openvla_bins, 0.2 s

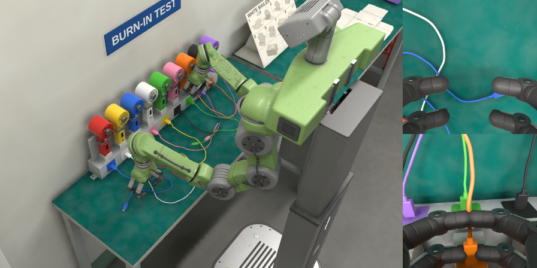R -40 -190 2141, -25 60 76, -61 51 -61, 0, tips 18 -5 130, 18 5 130, -18 11 129, -18 -10 128. L -209 204 1747, -3 68 73, -61 57 -55, 38, tips 18 27 131, 18 -27 131, -18 -27 130, -18 27 130. Base. Camera 1531, 3 -68 -73

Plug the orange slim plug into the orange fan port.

126 126 130 128 127 128 0 128 128 128 128 128 128 128 128 128 128 128 128 128 128 128 128 128 128 78 128 128 128 128 128 128 128 128 128 128 128 128 128 128 128
